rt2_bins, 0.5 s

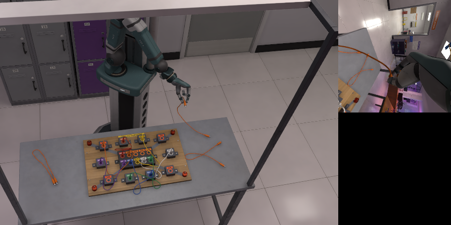R 111 487 315, 52 47 -71, -60 80 9, 0, tips 15 36 124, 16 59 126, 6 45 63. Base. Camera 1422 901 1846, -60 -23 -77, -46 88 10

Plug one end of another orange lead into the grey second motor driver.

0 138 117 105 97 174 78 255 128 128 128 128 128 128 128 128 128 128 128 128
